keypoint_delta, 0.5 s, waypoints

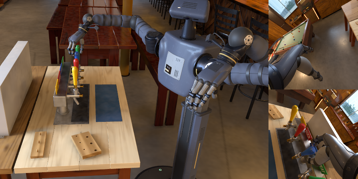R -323 647 1679, -3 100 -1, -66 -2 -75, 52, tips 15 13 124, 24 81 125, 6 80 125, -10 41 64, -21 39 57. L 249 440 792, 0 100 0, 83 0 56, 96, tips 15 12 123, 21 -106 124, 4 -106 125, -13 -107 122, -28 -104 102. Base. Camera 969, 3 47 88, 100 -6 0

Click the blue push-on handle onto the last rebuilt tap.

R509460501503500502497500496t500500500i500500500m501500500r500500502l501500502 L500500500 B500500500
